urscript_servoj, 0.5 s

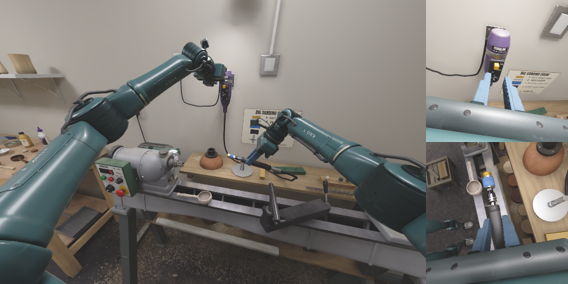R joints 92 -2 -80 27 -70 82 -62, 626 39 194, -2 52 -85, 100 2 -1, 20. L joints 108 27 -76 56 -119 54 27, 753 210 481, 93 -9 -35, -11 -99 -2, 23. Torso joints 501. Base. Head 18 26. Camera 117 28 511, 86 28 -43, 31 -95 0
servoj([1.6075, -0.0430, -1.3912, 0.4688, -1.2273, 1.4286, -1.0857]) # right
rq_move(208) # right
servoj([1.8814, 0.4678, -1.3283, 0.9724, -2.0696, 0.9341, 0.4699]) # left
rq_move(201) # left
set_torso([0.501])
set_base([0.000, 0.000, 0.0000])
set_head([0.3173, 0.4478])

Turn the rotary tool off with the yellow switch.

servoj([1.6079, -0.0423, -1.3909, 0.4702, -1.2271, 1.4289, -1.0856]) # right
rq_move(255) # right
servoj([1.8709, 0.3949, -1.3258, 0.8356, -2.0607, 0.8828, 0.4143]) # left
set_base([0.000, 0.000, -0.0002])
